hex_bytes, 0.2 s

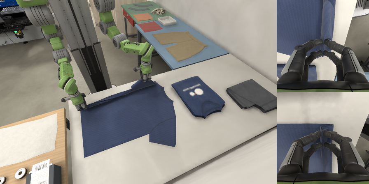R -407 765 482, -1 100 1, -36 -1 93, 2, tips 18 -10 145, 18 8 144, -18 9 144, -18 -8 144. L 45 681 676, 0 100 1, -37 -1 93, 0, tips 19 9 144, 18 -7 144, -18 -8 144, -18 8 144. Base. Camera 817, -1 78 63, 100 1 0

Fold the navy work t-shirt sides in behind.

80782F7E680D7FD800FFF8008008008008008008008008008008008008078337E380D7FD800FFF80080080080080080080080080080080080080A7FB802
